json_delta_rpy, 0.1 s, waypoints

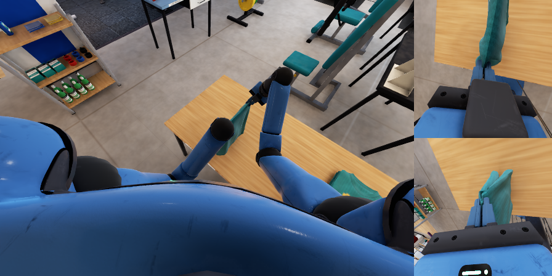R 614 -144 359, 21 30 -93, -53 -77 -36, 7. L 425 -16 360, 49 -4 -87, -54 -80 -27, 7. Base. Camera 91 9 945, 43 6 -90, 15 -99 0

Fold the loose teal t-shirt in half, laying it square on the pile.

{"right": {"position": {"x": 0.1, "y": 0.4, "z": 6.5}, "rotation": {"roll": 0.2, "pitch": -0.1, "yaw": 0.0}}, "left": {"position": {"x": 0.2, "y": -0.1, "z": 6.4}, "rotation": {"roll": 0.1, "pitch": -0.7, "yaw": -0.4}, "grip": 0.06}, "base": {"forward": 0.2, "left": 0.3, "turn_left": 0.0}}
